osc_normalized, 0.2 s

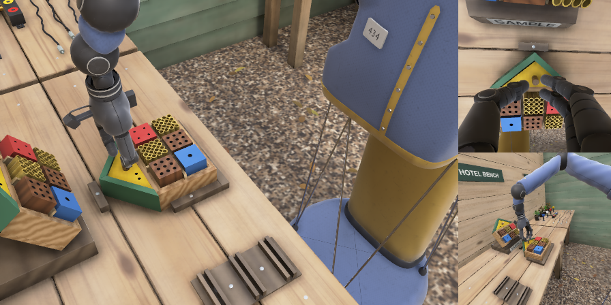R 711 -184 112, -5 -8 -100, -6 -99 9, 20, tips 0 -22 177, 15 20 178, -15 20 178. Camera 899 483 797, -39 -57 -72, -83 56 1

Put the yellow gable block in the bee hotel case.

[-0.037, -0.032, 0.153, 0.000, 0.000, 0.000, 0.42, 0.000, -0.089, 0.000, 0.000, 0.089, 0.000, 0.000, 0.090, 0.000]
